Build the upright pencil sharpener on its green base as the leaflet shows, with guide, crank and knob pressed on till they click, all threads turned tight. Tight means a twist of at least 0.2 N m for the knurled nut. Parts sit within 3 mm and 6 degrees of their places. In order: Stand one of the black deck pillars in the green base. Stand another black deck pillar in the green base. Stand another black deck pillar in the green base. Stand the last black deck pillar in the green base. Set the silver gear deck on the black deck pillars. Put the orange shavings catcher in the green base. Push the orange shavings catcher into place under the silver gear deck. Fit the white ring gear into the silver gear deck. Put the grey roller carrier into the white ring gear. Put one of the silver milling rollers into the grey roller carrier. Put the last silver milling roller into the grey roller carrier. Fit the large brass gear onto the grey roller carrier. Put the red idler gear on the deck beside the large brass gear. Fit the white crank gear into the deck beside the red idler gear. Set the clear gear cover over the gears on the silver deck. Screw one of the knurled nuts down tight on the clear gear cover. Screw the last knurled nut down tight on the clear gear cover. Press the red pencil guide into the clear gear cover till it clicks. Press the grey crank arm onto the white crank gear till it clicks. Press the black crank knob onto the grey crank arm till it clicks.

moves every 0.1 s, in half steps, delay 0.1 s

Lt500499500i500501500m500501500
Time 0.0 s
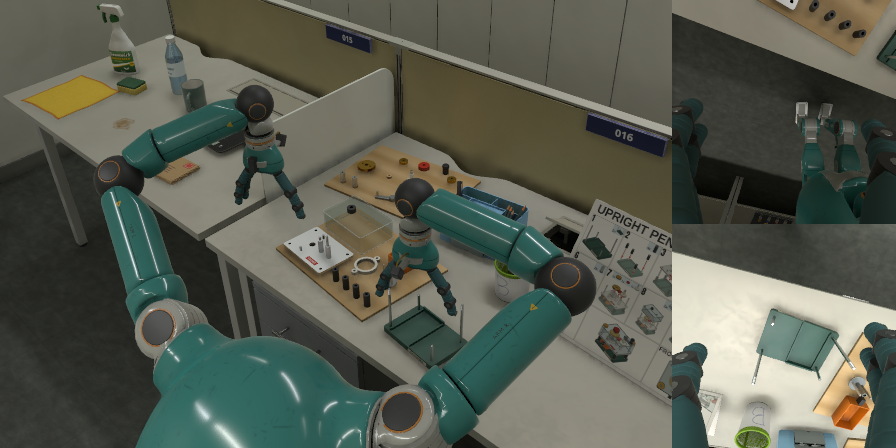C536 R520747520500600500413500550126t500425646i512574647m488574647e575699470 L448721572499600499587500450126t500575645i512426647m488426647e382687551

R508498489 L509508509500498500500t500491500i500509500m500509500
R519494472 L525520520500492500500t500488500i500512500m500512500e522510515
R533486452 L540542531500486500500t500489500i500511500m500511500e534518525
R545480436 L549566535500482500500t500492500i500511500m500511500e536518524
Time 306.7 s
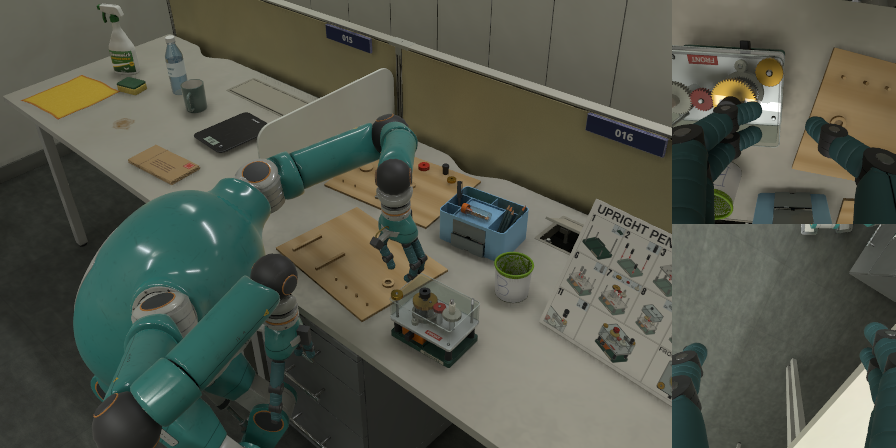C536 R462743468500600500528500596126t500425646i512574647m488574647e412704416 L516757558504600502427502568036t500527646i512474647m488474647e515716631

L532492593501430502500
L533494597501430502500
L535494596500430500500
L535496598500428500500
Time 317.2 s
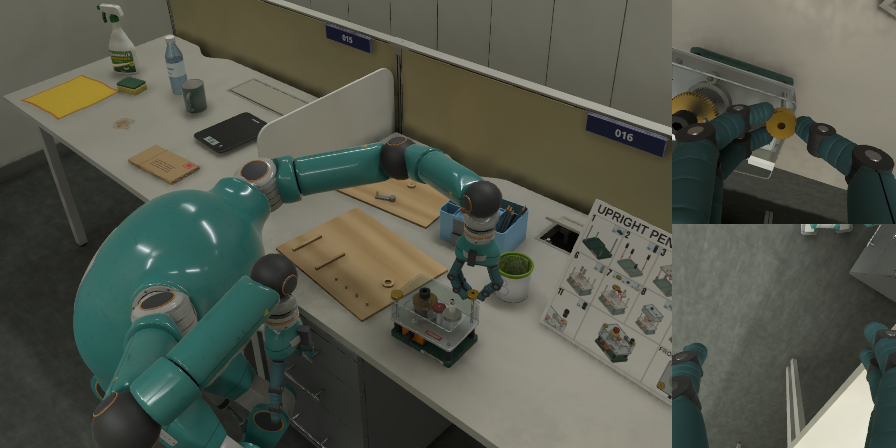C536 R462743468500600500528500596126t500425646i512574647m488574647e412704416 L552762540497600501588504453016t500517645i512484646m488484646e520718604

L500504500
L500504500
L500504500
L500508500
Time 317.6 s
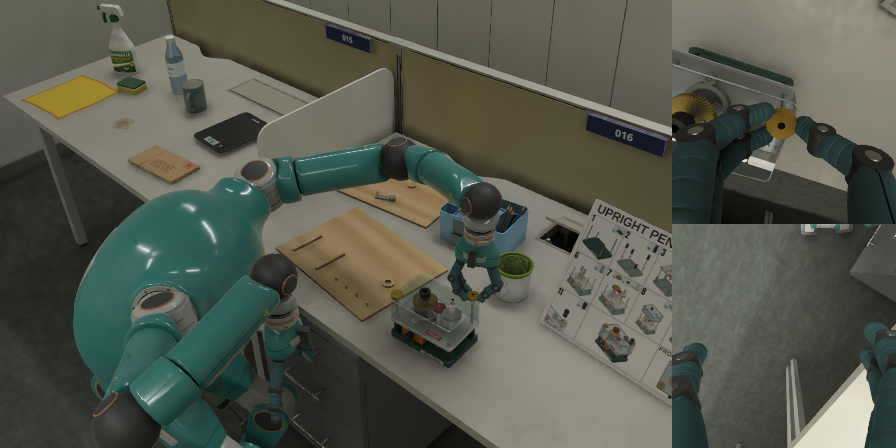C536 R462743468500600500528500596126t500425646i512574647m488574647e412704416 L552763540497600501588503453016t500517645i512484646m488484646e520719604

L500510500
L500510500
L500508500
L500506500
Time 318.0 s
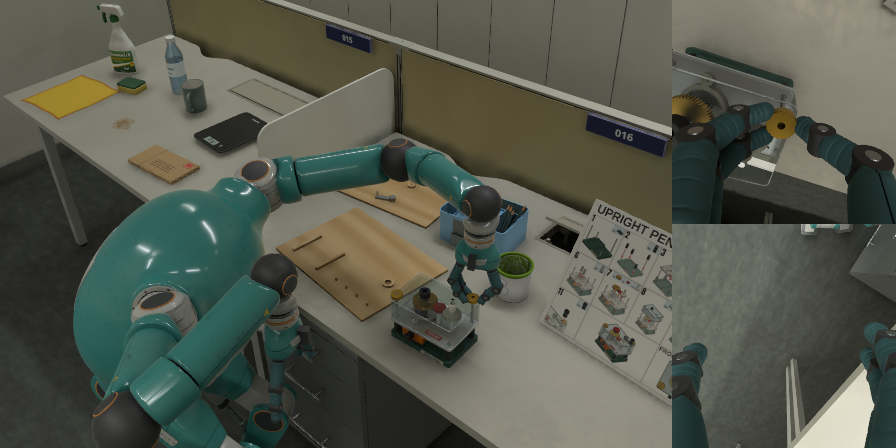C536 R462743468500600500528500596126t500425646i512574647m488574647e412704416 L552764540497600501588503453016t500517645i512484646m488484646e520720605

hold
hold
L500502500500536500500t500487495i500511496m500510497
L498502499500576500500i500512496
L498502499500600500500
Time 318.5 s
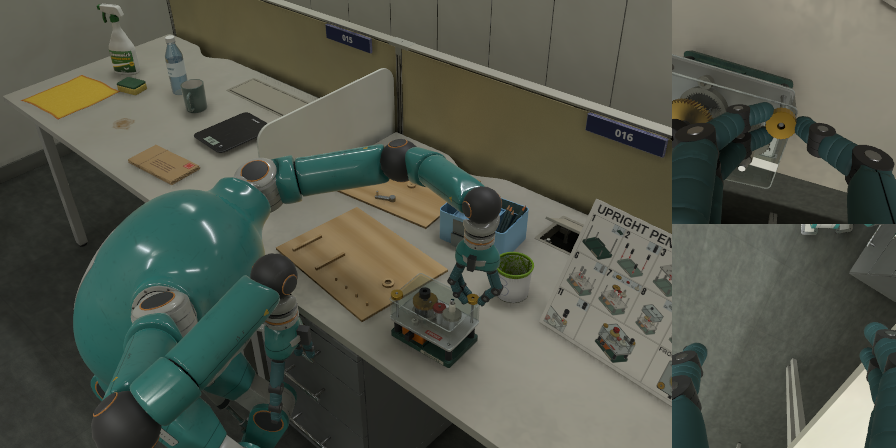C536 R462743468500600500528500596126t500425646i512574647m488574647e412704416 L552765540497600501583503444016t500516645i512484646m488484646e520720605

L498502499500610500500t500486495
L496502501501614498500
L496502501501616498500
L496502501500616500500e500494506
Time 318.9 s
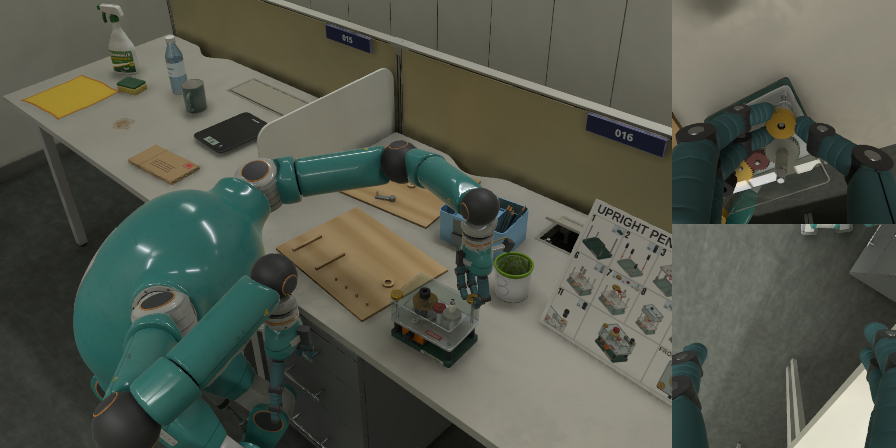C536 R462743468500600500528500596126t500425646i512574647m488574647e412704416 L552765540499600503519503402015t500517645i512484646m488484646e520720604

L499502502500616500500
L499502502500616500500
L499502502500618500500
L499502504499616498500
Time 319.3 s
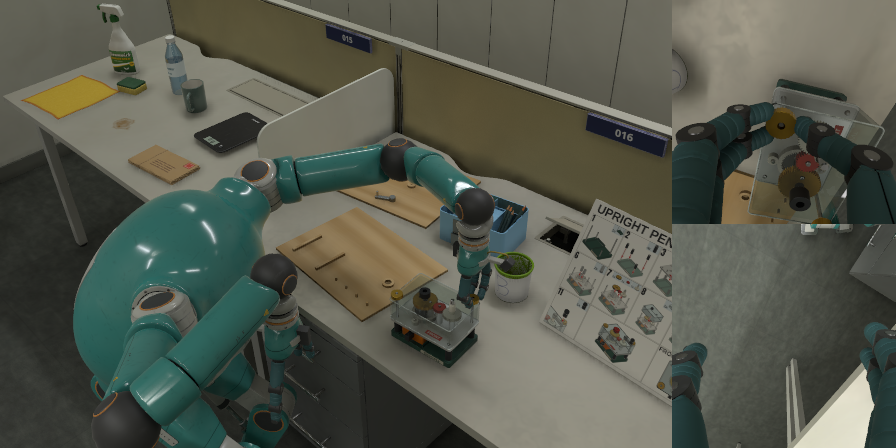C536 R462743468500600500528500596126t500425646i512574647m488574647e412704416 L551765540502600503437503422015t500516645i512484646m488484646e520720606

L499502504499616498500
L501502504501616498500
L503502503502616499500
L503502503500616500500
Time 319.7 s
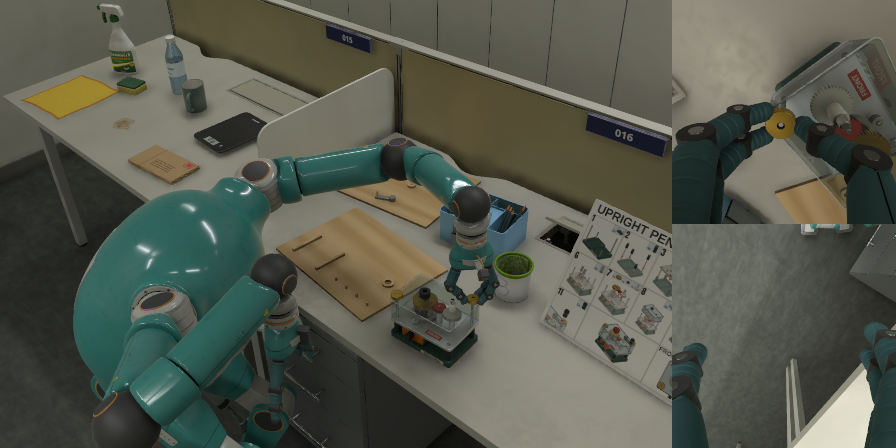C536 R462743468500600500528500596126t500425646i512574647m488574647e412704416 L551765541503600500400503498015t500516645i512484646m488484646e520721608

L503502503500614500500
L503502503499604498500
L502502501499588498500
L502502501502552499500
